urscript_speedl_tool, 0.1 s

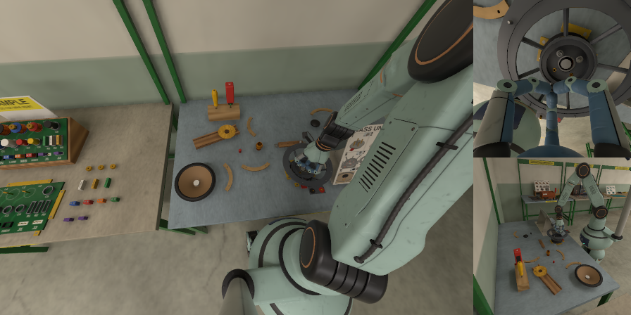R 307 636 306, -8 99 -10, 99 6 -15, 5, tips 0 -11 131, 10 5 131, -9 5 131. Base. Camera 751, 0 87 48, 100 0 0

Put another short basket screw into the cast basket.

speedl(in_tool([0.010, 0.007, 0.126, 0.00, 0.00, 0.00]), a=5)
rq_move(255)
set_thumb([0.000, 0.000, 0.000])
set_index([0.000, 0.000, 0.000])
set_middle([0.000, 0.000, 0.000])
set_base([0.000, 0.000, 0.00])
